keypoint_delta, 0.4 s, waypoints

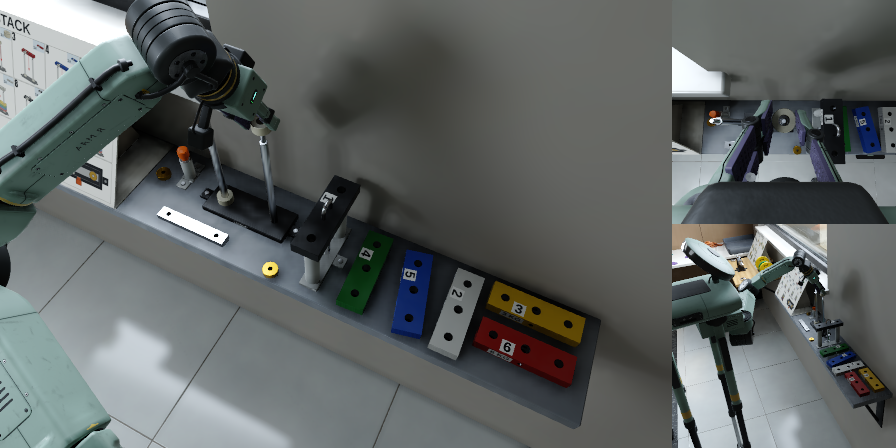R -101 520 546, 23 86 46, 90 0 -44, 29. Base. Camera 806, 2 83 56, 100 -2 0

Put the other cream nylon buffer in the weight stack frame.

R499522500505501497495501502 B500500500
